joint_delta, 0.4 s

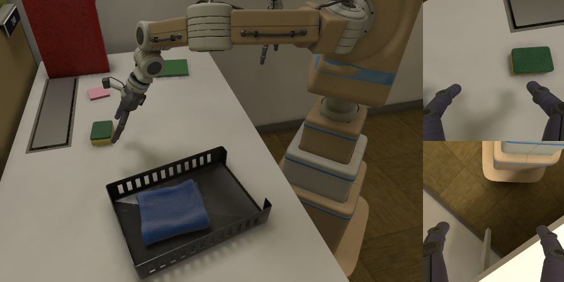R joints 98 20 -97 114 -83 3 94, 335 -154 119, 0 0 -100, 0 100 0, 126, tips 0 -74 146, 0 74 147. L joints 102 48 -122 74 -55 -15 -115, 544 521 105, 40 32 -86, 62 -78 0, 98, tips 0 58 146, 0 -57 147. Torso joints 447. Camera -76 1031 672, 39 -67 -64, -86 -50 0

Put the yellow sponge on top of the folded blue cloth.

R501500500500500501500500i500500500 L443405489427578450504514t500507500i500493500
